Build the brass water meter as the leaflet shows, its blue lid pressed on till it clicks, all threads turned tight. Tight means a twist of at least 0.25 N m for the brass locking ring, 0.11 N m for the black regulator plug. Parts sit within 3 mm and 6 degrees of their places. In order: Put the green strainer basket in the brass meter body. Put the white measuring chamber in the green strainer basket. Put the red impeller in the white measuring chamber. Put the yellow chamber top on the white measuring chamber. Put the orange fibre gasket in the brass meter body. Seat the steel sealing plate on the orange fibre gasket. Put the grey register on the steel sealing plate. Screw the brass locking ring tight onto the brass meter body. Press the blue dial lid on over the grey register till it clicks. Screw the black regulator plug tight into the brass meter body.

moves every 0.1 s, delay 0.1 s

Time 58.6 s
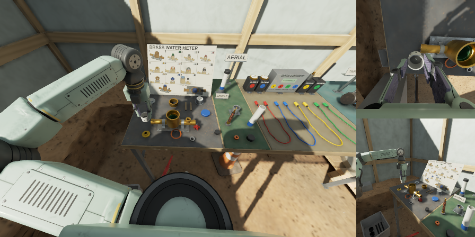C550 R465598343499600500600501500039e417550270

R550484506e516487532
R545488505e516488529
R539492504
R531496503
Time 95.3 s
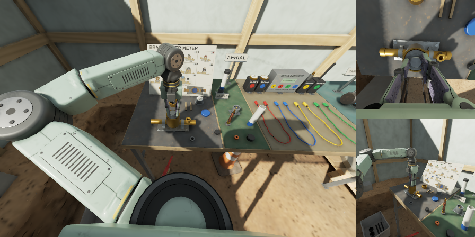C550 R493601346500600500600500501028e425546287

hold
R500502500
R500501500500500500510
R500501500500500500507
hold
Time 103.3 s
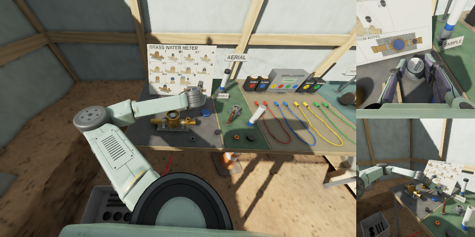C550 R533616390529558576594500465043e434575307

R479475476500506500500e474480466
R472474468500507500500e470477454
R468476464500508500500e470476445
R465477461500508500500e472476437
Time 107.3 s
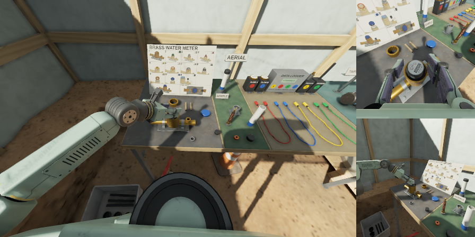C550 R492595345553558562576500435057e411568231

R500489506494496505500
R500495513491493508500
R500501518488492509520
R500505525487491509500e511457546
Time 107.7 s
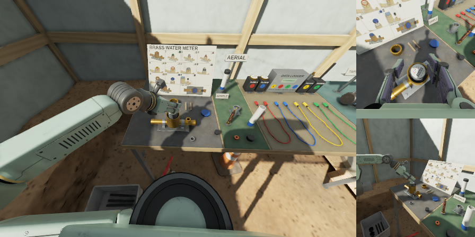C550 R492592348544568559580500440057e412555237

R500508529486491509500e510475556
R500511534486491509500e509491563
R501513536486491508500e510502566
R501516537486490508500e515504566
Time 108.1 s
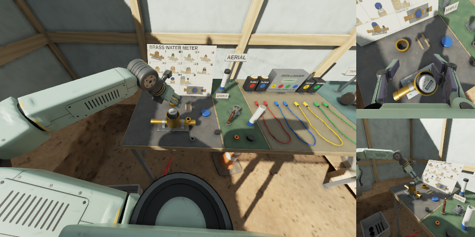C550 R492595361528583548587500451077e417543258

R501516536486490508500e519506563
R500518536485491507500e522509560
R500518534485491506500e526505554
R500519531485491506500e530501550
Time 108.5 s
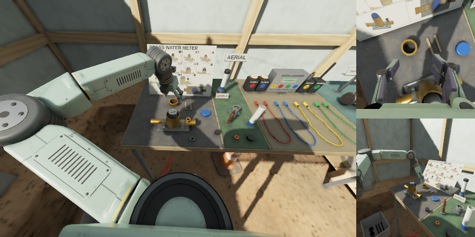C550 R493603377513595530593499464077e427547290

R501517527485491506500
R500516523485491505500
R500515519485491505500
R500514512488492504500
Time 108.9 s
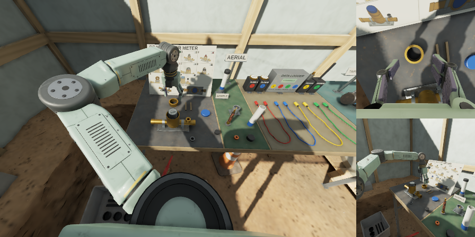C550 R493609386504599512597499475077e437547303

R501512507491494503500
R500510503494497501500
R500507501
R499504500
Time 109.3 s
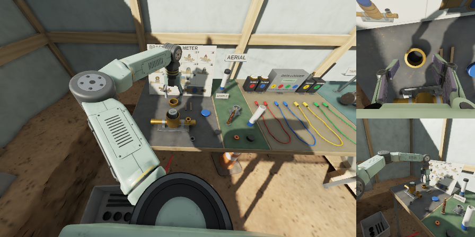C550 R493614389500600499598500481077e445550312

hold
R500500500
hold
R500500500
R500503500
R500508500
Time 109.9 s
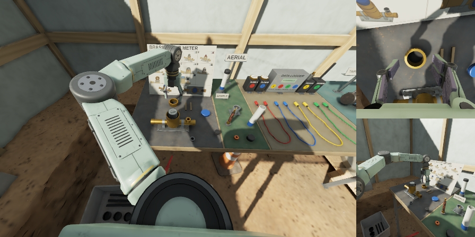C550 R493614389500600500598500481077e445550312

R500515500
R500518500
R500514500
R500508500
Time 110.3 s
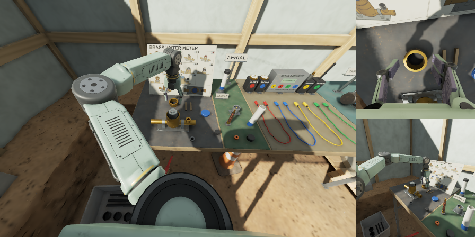C550 R493619389500600500598500481077e444553313

R500503500
hold
hold
R500500500500500500475
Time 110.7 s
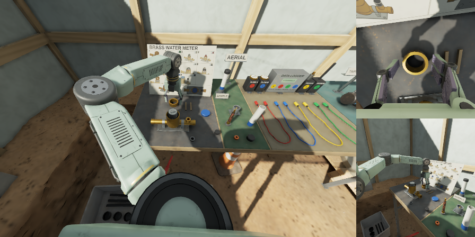C550 R493621389500600500598500481077e444554313

hold
hold
hold
hold
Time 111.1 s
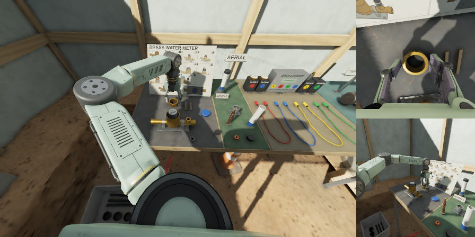C550 R493621389500600500598500481063e444554313

hold
hold
R500500500500500500493
R500500500500500500504
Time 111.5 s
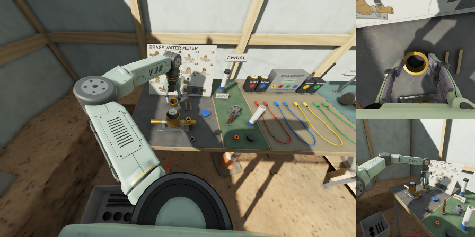C550 R493621389500600500598500481057e444554313

hold
hold
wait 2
R500493500
R500486499500499500500
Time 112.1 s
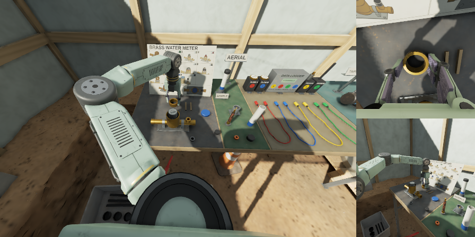C550 R493621389500600500598500481057e444554313

R500475494500495500500
R500467486500491500500
R500462475500486500500e488484482
R501460466500483500500e484486478
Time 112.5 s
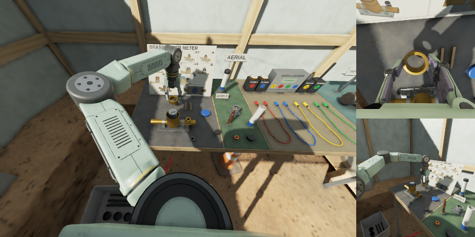C550 R493613386500600500599500488057e443548310

R501462458500482500500e482485474
R501464454499481500500e481490474
R500469452499481500500e481491472
R500474452499481500500e484489471
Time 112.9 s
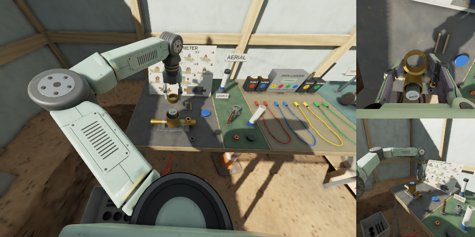C550 R493597370500600501599500512057e436543300

R501480454499481500500e484495474
R501486459499482500500e486501479
R501496468499484499500
R500504477499488499500
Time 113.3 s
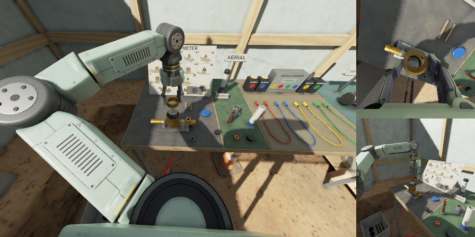C550 R493589352500600501593500538057e429541289

R500509488499493500500
R500509495499497500500
R501506500
hold
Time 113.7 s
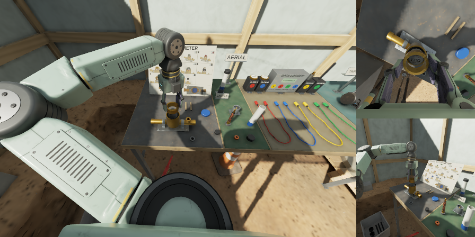C550 R493591346500600500588500548057e427541286

R500500500
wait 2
R500499500
R500501500
R500505500
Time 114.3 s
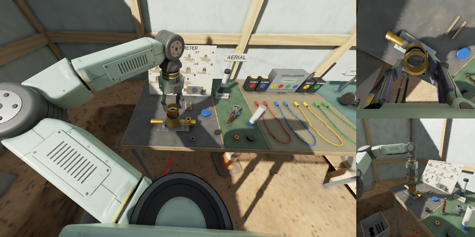C550 R493592346500600500588500548057e427541286

R500512500
R500518500
R500517500
R500511500
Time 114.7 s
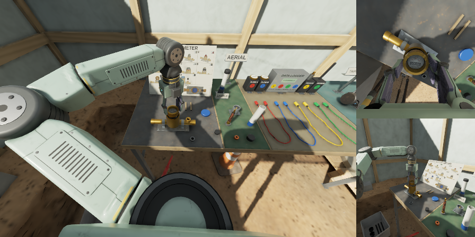C550 R493598346500600500588500548057e426543286

R500504500
R500501500
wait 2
R500501500500513500500
R500501500500527500500
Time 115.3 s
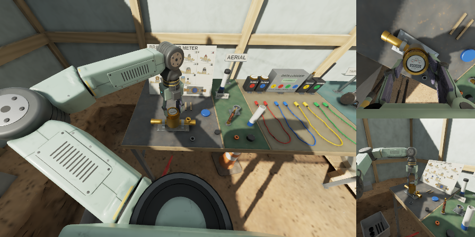C550 R493600346500600500588500548057e426544286

R500501500500542500500
R500501500500550500500
R500500500500556500500
R500500500500556500500
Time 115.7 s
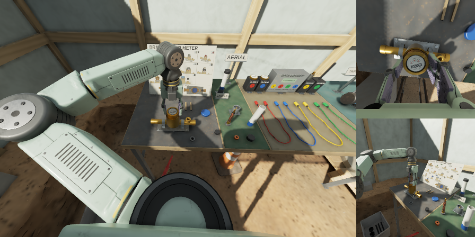C550 R493600346500600500599500490057e425551289

R501500500500556500500e499506502
R501500500500556500500
R500500500500555500500e500500500
R500500500500555500500e500500500
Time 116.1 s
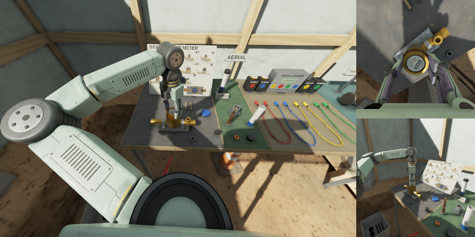C550 R493600346500600500570500429057e424554290

R500500500500555500500e500500500
R500500500500556500500e500498499
R501500500500556500500
R500500500500554500500e500500500
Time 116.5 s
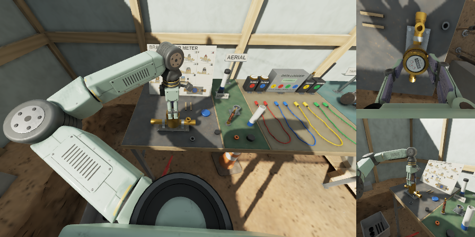C550 R494600346500600500489500401057e424554290

R500500500500555500500e500498499
R500500500500555500500e500498499
R500500500500556500500e501496499
R500500500500556500500
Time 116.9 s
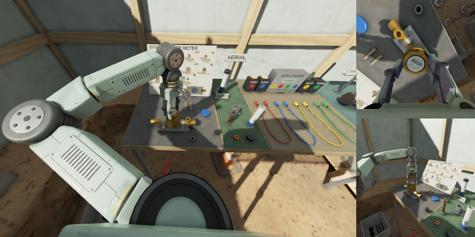C550 R494600346500600500429500429057e424554290

R500500500500555500500e500500500
R500500500500556500500e500499500
R500500500500556500500
R500499500500555500500
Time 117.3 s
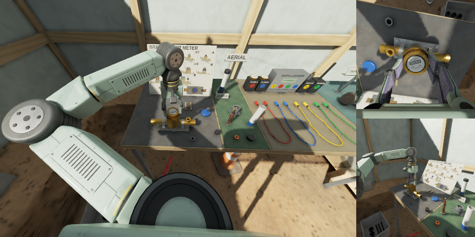C550 R494600346500600500400500499057e424554290

R500499500500547500500
R500499500500537500500
R500499500500521500500
R500499500501509500500
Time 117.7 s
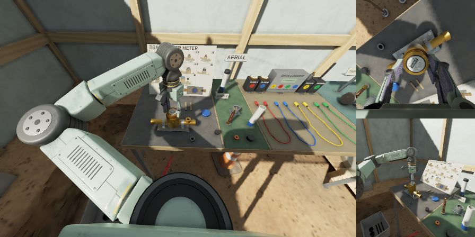C550 R493600346500600500420500560057e424560292

hold
hold
R500500500500500500510
hold
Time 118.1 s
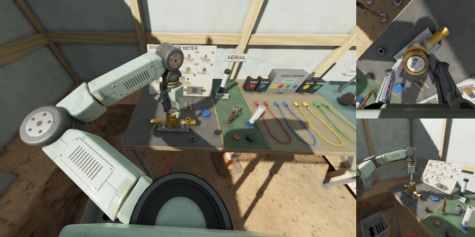C550 R493600346500600500425500567057e424561292

hold
hold
R500500500500497501500
R500500500500486501500
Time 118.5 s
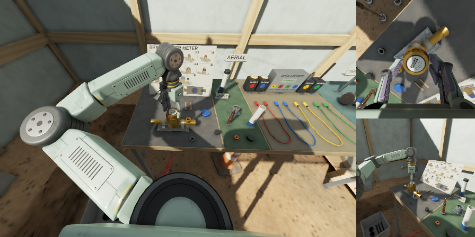C550 R493600346501600500426500567067e424561292

R500500500500472500500
R500500500500456500500e500483493
R500500500500446500500
R500500500500442500500
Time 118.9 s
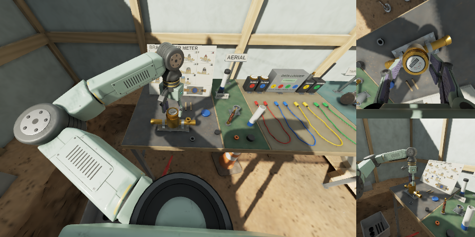C550 R494600346500600500407500536067e424557291

R500499500500440499500
R500500500500441500500
R500500500500441500500
R501500500501440500500e503484494
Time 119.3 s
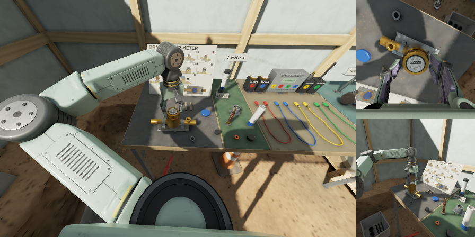C550 R494600346500600500410500456067e425548288

R500500500501440500500e501492496
R500500500500440500500e500500500
R500500500500441499500e500500500
R500500500500441500500e499502500
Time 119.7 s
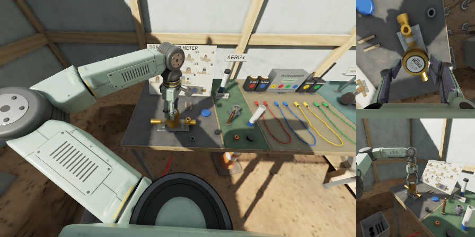C550 R494600346500600500473500404067e426544286

R499500500500441500500e500500500
R500500501500441500500e499503501
R500499501500440500500e500499500
R500500500500441500500e500501500
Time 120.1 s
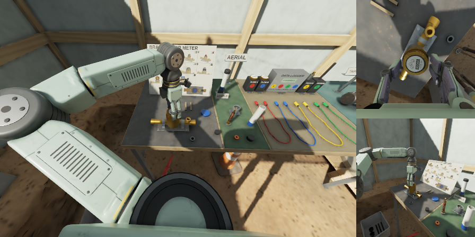C550 R494600346500600500553500415067e426544286

R499500500500441500500e500499499
R500500500500440500500e499502500
R500500500500440500500e500498499
R500500499500441500500e500501500
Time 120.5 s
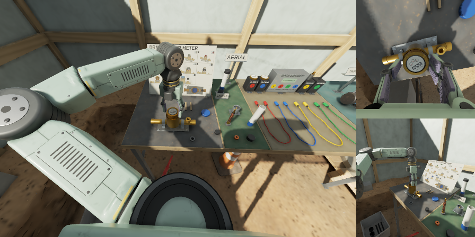C550 R494600346500600500600500492067e426544286

R499500499500440500500e500499499
R500500500500441500500e499502500
R500500500500441500500e500499500
R500500500500440500500e500502501
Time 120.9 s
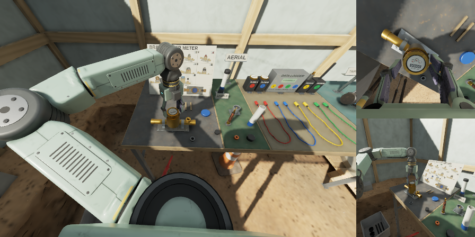C550 R493600346500600500579500561067e426544286

R500500500500443500500e500500500
R500500500500451500500
R500500500500460500500
R500500500500477500500
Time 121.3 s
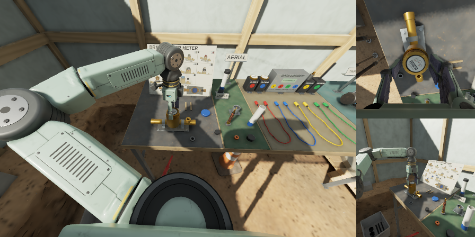C550 R493600346500600500512500599067e426543286

hold
R501500500500499500500
R501500500500500500484
hold
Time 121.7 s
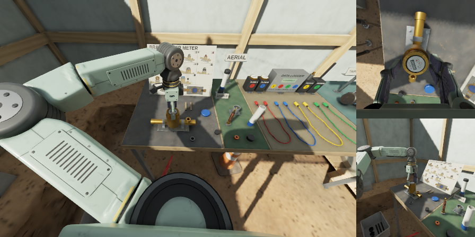C550 R494600346500600500492500600067e427541285

R500500500
hold
hold
hold
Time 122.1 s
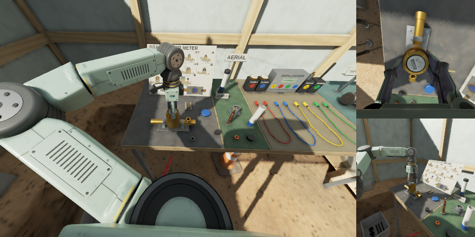C550 R494600346500600500492500600058e427541285

R500500500500500500493
R500500500500500500504
R500500500500502500500
R499500500500514500500e497509502
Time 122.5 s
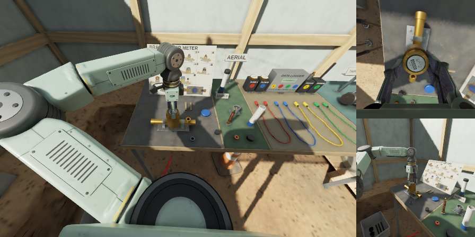C550 R494600346500600500492500600057e427541285

R499500500500528500500
R499500500500543500500
R500500500500553500500
R500500501500559500500
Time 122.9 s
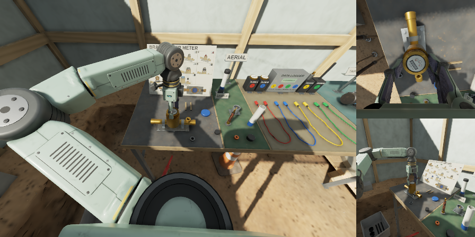C550 R493600346500600500526500596057e425545286

R500500501500560500500e498523510
R500500501500560500500
R500500501500559500500e500506503
R500500501500560500500
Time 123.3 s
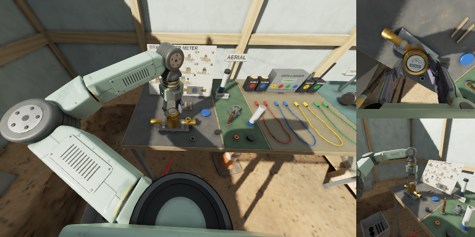C550 R493600346500600500589500546057e424554290

R500500501500559500500e501495499
R500500501500560500500
R501500501500559500500e501496500
R501500501500560500500e500498500
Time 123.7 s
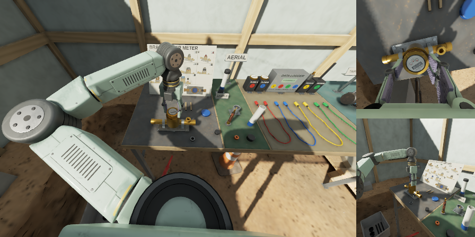C550 R493600346500600500589500455057e424555290

R501500501501559500500e500498499
R501500500501560500500e500497498
R501500500500559500500
R501500500500559500500e500497499
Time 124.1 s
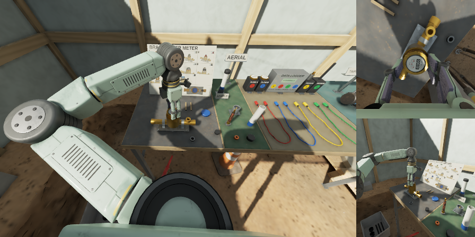C550 R493600346500600500536500407057e424554290

R501500500500560500500e500500500
R501500500500560500500e500497499
R501500500500560500500e500500500
R501500499500560500500e500501500
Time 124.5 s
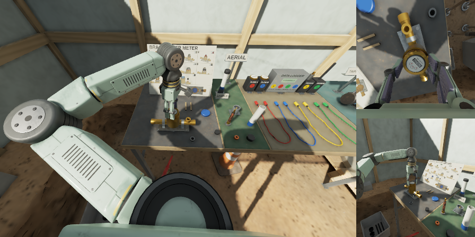C550 R493600346500600500455500410057e424554290

R501500499500559500500e500499499
R501500499499559500500
R501500499499559500500e500497499
R500500499499560500500e500499500
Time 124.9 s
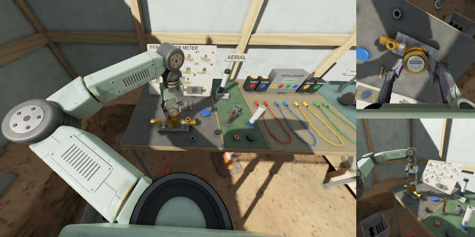C550 R494600346500600500404500473057e424555290

R500500499500558500500
R500500499500551500500
R500500499500540500500
R500500499500523500500
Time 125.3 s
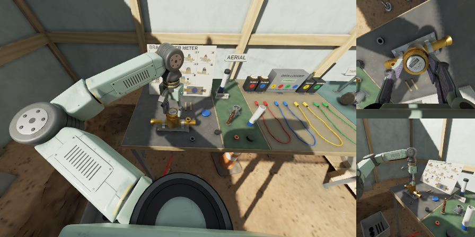C550 R494600346500600500413500550057e424557291

hold
hold
hold
R500499499500500500510
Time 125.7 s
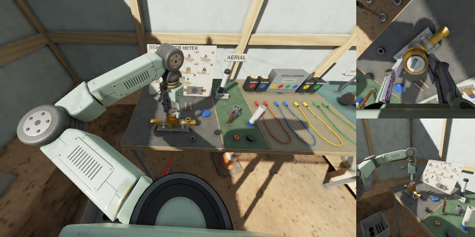C550 R494600346500600500425500566057e424560291

hold
R500500500
hold
R500500500500492500500
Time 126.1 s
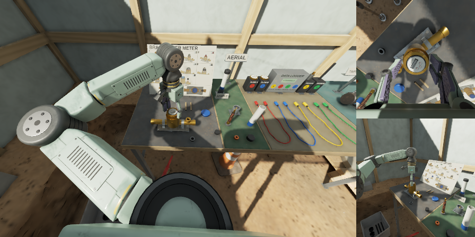C550 R494600346500600500425500567068e424560291

R500500500500479500500
R500500500500464500500
R500500500500451500500e502481494
R500500500500444500500
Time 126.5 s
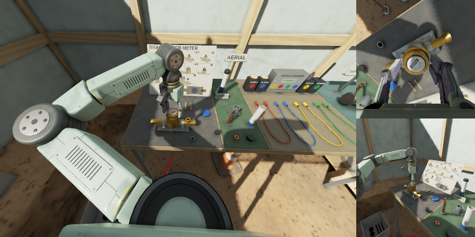C550 R494600346500600500410500544067e424557291

R500500500500441500500
R500500500500440500500
R500500501500441500500
R500499500500440499500
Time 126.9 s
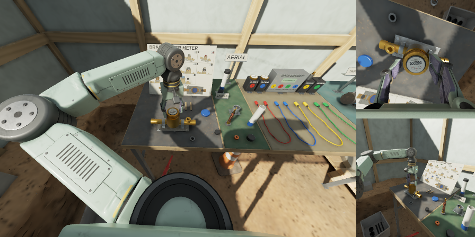C550 R494600346500600500406500466067e425548288

R500499500500441499500e501492496
R500500500500441500500e499500499
R500501501500440500500e499503501
R500500500500441500500e500500500
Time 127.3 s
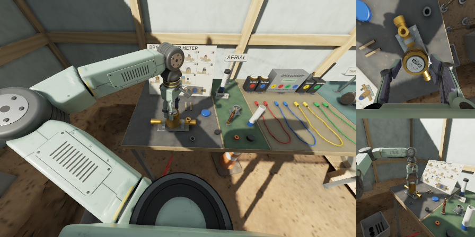C550 R494600346500600500472500404067e426544286

R500499500500439500500e499501500
R500500500500441500500e500500500
R499500500500442500500e500501500
R499500500500441500500e500501500
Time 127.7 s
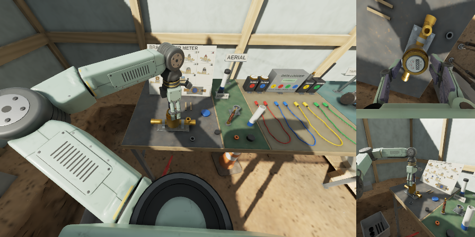C550 R494600346500600500544500410067e426544286

R500500500500441500500e499501500
R500500500500440500500e500500500
R500500500500440500500e500501500
R500500500500440500500e500500500
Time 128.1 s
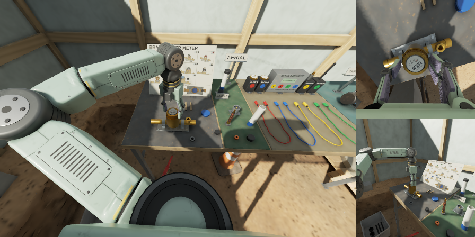C550 R494600346500600500596500472067e426544286

R500500500500441500500e500500500
R500500500500441500500e500500500
R500500500500441500500e500501500
R500500500500441500500e500500500
